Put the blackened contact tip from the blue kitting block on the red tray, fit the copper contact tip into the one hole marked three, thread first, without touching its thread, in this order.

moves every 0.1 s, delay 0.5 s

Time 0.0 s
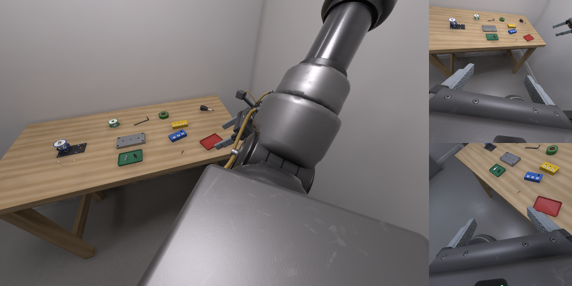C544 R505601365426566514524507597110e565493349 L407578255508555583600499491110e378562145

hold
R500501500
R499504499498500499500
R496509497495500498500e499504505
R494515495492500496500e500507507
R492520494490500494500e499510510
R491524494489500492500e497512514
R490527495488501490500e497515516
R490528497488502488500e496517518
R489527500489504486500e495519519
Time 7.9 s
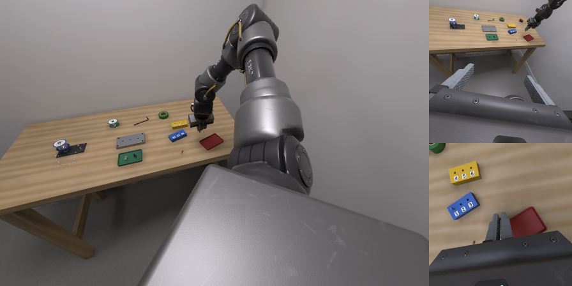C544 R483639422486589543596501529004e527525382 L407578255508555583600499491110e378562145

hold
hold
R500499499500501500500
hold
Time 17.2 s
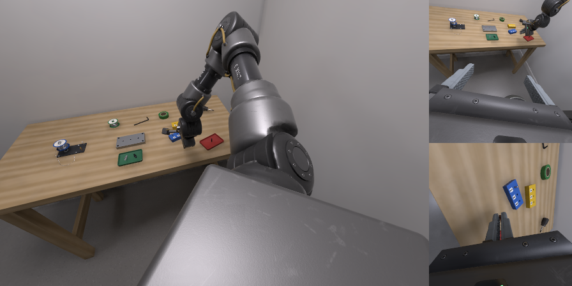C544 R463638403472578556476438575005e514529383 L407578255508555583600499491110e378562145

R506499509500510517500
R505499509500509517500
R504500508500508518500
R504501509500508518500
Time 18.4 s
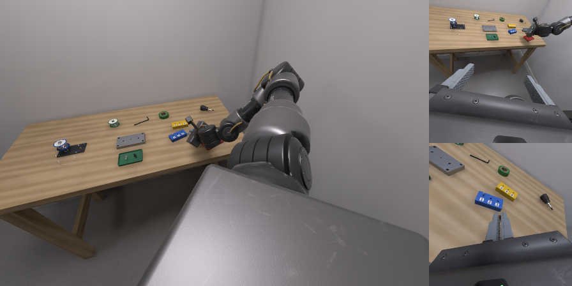C544 R470637415452550572554451569005e553559381 L407578255508555583600499491110e379562145

R505504508497504519500
R505504508497504519500
R504504507497503518500
R503503505498502511500
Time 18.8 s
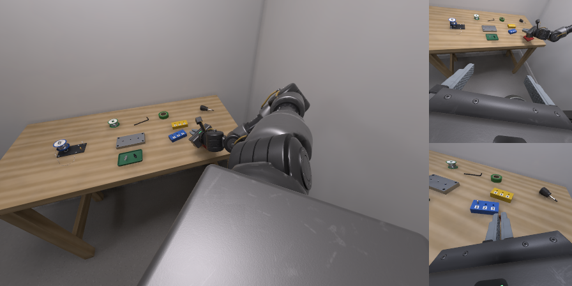C544 R471639418446538575570471565005e561573376 L407578255508555583600499491110e378562145

hold
hold
hold
hold
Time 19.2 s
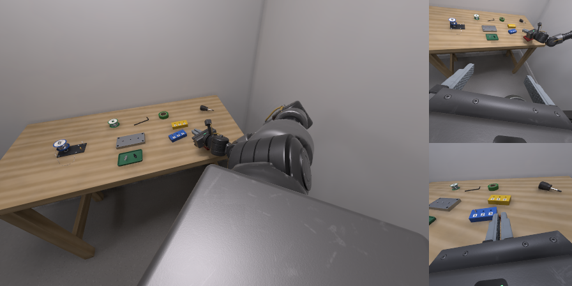C544 R474641422442526577579494561005e565585369 L407578255508555583600499491110e378562145

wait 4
R487500506
R475500512
R468501515
R467501515
R469502514
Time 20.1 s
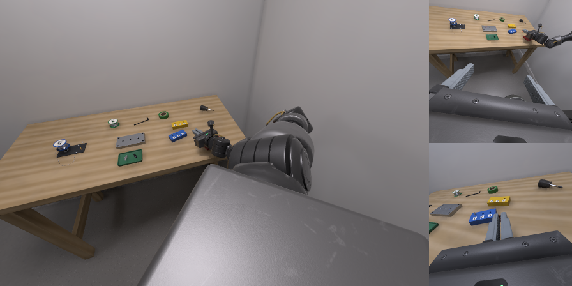C544 R474641423441523578580500560005e566589367 L407578255508555583600499491110e378562145

R472504513
R482508508
R493511503
R499510500
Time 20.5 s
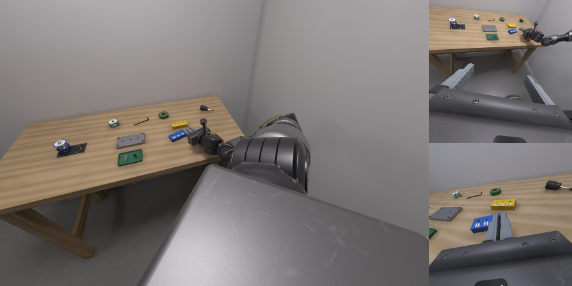C544 R464642428441522578580500560005e562595367 L407578255508555583600499491110e378562145

R500504500
R500501500
R500501500
hold
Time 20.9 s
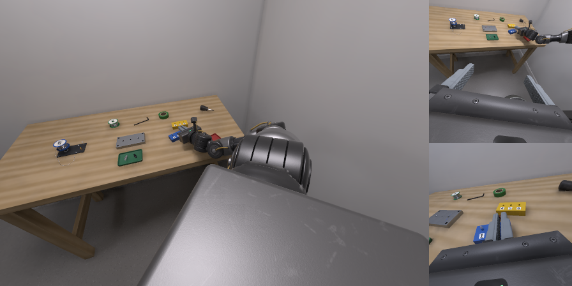C544 R454644432441523578580500560005e553603367 L407578255508555583600499491110e378562145

R500500499
hold
R501500499
hold
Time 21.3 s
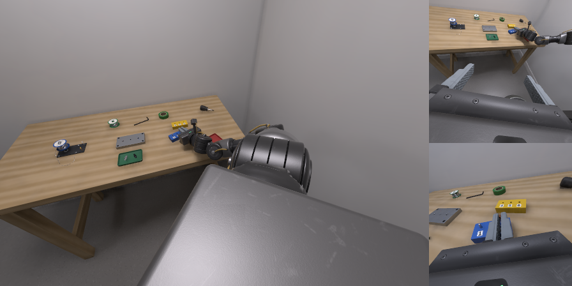C544 R454646433441523578580500561005e552605366 L407578255508555583600499491110e378562145

R501500500
R501501501
R500501502
hold
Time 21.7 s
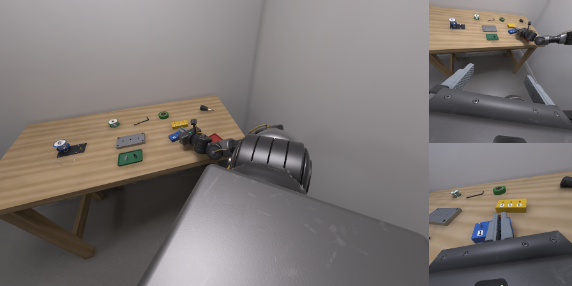C544 R454646432441523578580500560005e552605366 L407578255508555583600499491110e378562145

R499501500500500500500
R499502499
R500503499
hold
hold
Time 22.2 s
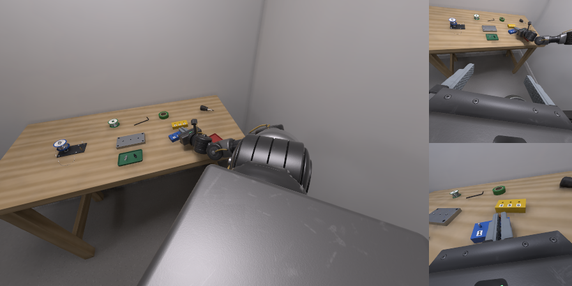C544 R454646433441523578580500561005e552605366 L407578255508555583600499491110e378562146

hold
hold
R500502500
R500504500
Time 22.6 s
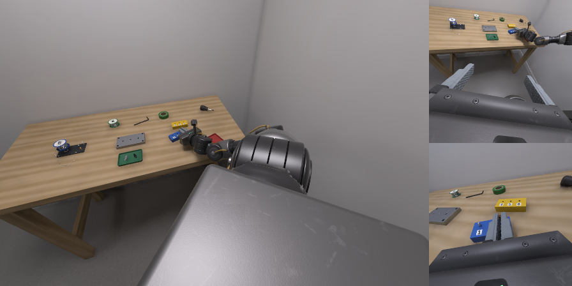C544 R454647432441523578580500561005e552605365 L407578255508555583600499491110e378562145

hold
R500501499
hold
R500501500
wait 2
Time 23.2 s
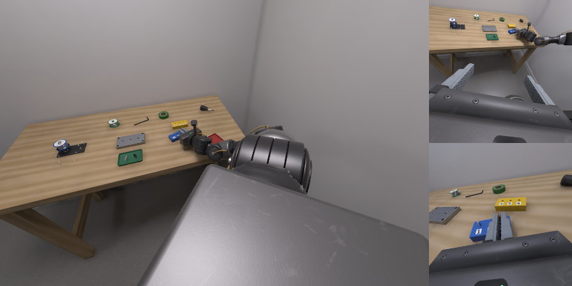C544 R454648432441523578580500561005e551606365 L407578255508555583600499491110e378562145

R500500500
hold
hold
R500500500500500500513
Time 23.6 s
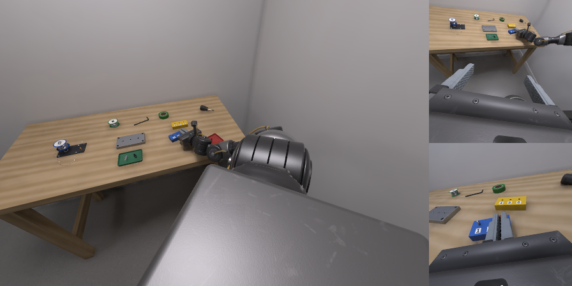C544 R454649432441523578580500561005e551606365 L407578255508555583600499491110e378562145

hold
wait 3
R502492498498500499500
R505483494496500497500
R508477490492500494500
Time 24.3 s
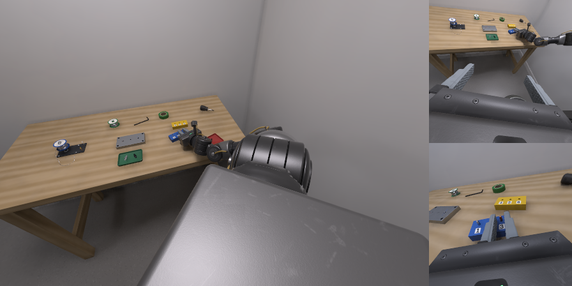C544 R454649432441523578580500561018e551606365 L407578255508555583600499491110e378562145

R511476486489500492500
R513475483487500490500
R514477481486500489500
R512480481488499490500
R510483482489499492500e458397521
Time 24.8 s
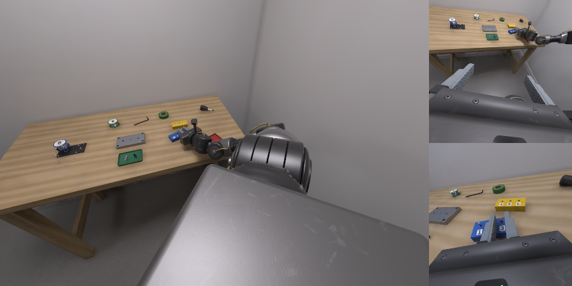C544 R455646431442526577580500561018e553602367 L407578255508555583600499491110e378562145

R510486484489500492500
R512484488489501491500
R512486488488501490500
R510490492490501492500
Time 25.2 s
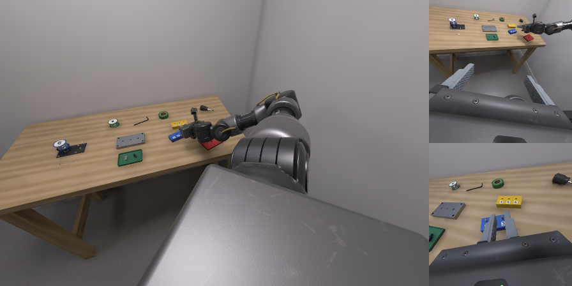C544 R460636425446546571580500561018e557573377 L407578255508555583600499491110e378562145

hold
R502500500
hold
hold
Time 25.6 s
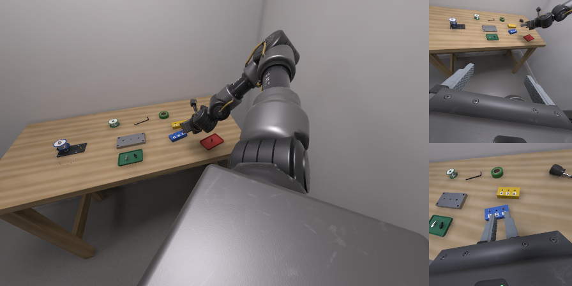C544 R465629418452562562579500561018e543536383 L407579255508555583600499491110e379562146

hold
R500499499
hold
hold
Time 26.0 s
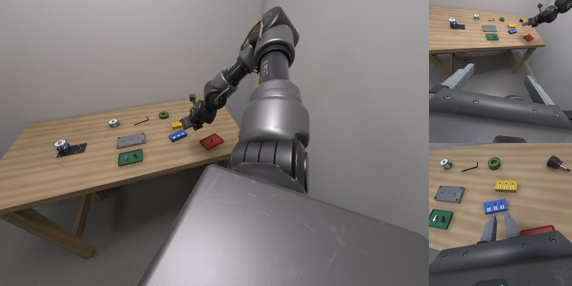C544 R467626416457570556579500561018e539527381 L407578255508555583600499491110e378562146

hold
hold
hold
hold
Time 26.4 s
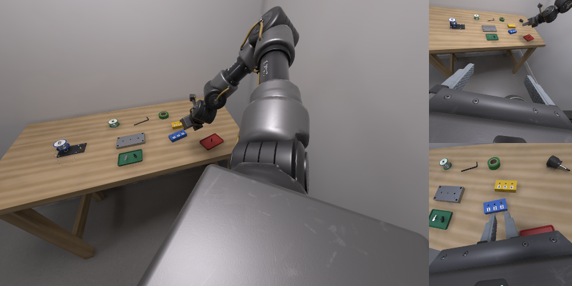C544 R467626416457570556580500561018e539527381 L407578255508555583600499491110e378562146

hold
hold
hold
hold
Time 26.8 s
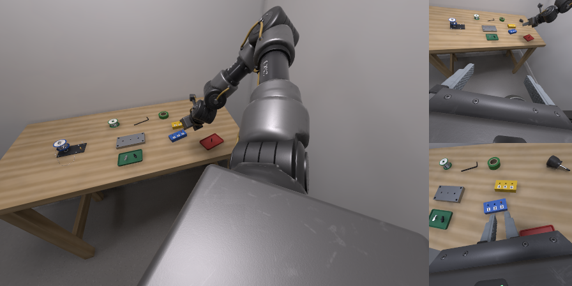C544 R467626415457571556579500561018e539527381 L407578255508555583600499491110e378562145

hold
hold
hold
hold
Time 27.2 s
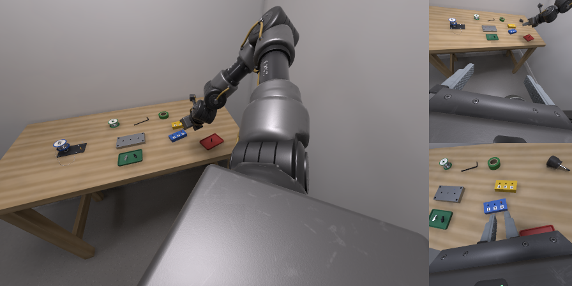C544 R467626415457570556579500561018e539527381 L407578255508555583600499491110e378562145

done
